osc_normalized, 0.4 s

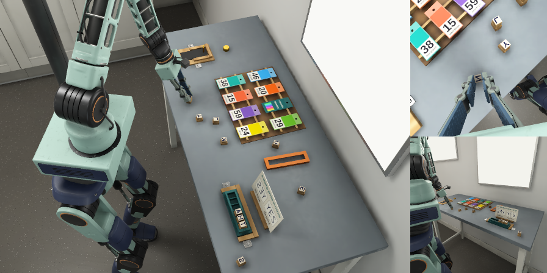R 228 371 38, 39 -5 -92, -10 -99 1, 17. Base. Camera 448 -629 1199, -9 57 -82, 99 14 0

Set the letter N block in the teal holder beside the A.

[0.000, 0.000, 0.099, 0.000, 0.000, 0.000, 0.84, 0.000, 0.000, 0.000]
